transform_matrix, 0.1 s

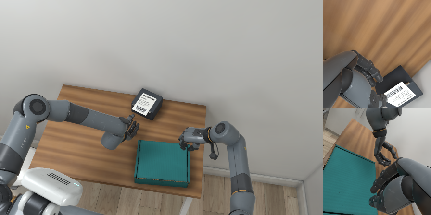R 563 -276 161, 2 7 -100, 18 98 7, 5, tips 17 36 124, 24 58 124, 6 58 125, -14 58 121. L 669 -3 95, 97 -23 -7, 7 -1 100, 25, tips 17 -26 123, 25 -67 125, 6 -68 125, -14 -68 121. Base. Camera -112 -246 1323, 58 9 -81, 25 -97 8
right matrix: -0.982 0.185 0.023 0.563 0.186 0.980 0.069 -0.276 -0.009 0.072 -0.997 0.161; gripper: 0.005; thumb: 0.017 0.036 0.124; index: 0.024 0.058 0.124; middle: 0.006 0.058 0.125; ring: -0.014 0.058 0.121
left matrix: 0.225 0.065 0.972 0.669 0.974 -0.006 -0.225 -0.003 -0.009 0.998 -0.065 0.095; gripper: 0.025; thumb: 0.017 -0.026 0.123; index: 0.025 -0.067 0.125; middle: 0.006 -0.068 0.125; ring: -0.014 -0.068 0.121
base: 0.000 0.000 0.000

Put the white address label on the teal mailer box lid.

right matrix: -0.983 0.185 0.023 0.563 0.186 0.980 0.070 -0.276 -0.009 0.073 -0.997 0.161; middle: 0.006 0.057 0.125
left matrix: 0.229 0.062 0.971 0.668 0.973 -0.010 -0.229 -0.003 -0.005 0.998 -0.063 0.094; gripper: 0.026
